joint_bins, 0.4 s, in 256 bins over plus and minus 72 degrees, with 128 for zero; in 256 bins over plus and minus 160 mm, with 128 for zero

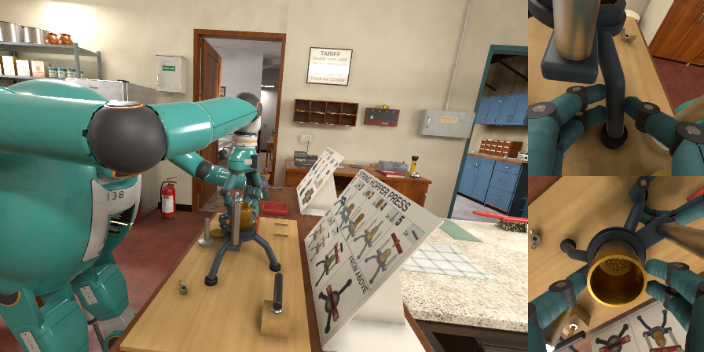R joints 93 35 -60 91 -92 101 -165, 465 -21 180, 0 1 -100, 50 87 1, 56, tips 0 -37 145, 12 36 146, -12 36 147. L joints 44 42 -33 89 -68 73 -149, 425 55 58, -22 -87 -45, -96 12 25, 13, tips 0 15 144, 12 -16 146, -12 -15 146. Torso joints 472. Base. Camera 563 -615 395, -8 97 -22, 99 9 7

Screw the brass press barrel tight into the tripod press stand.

129 128 127 128 129 127 130 95 128 132 128 128 124 128 128 124 128 128 128 128 128 128 128 128 0 128 128 128 128 128 128 128 128 128 128 128 128 128
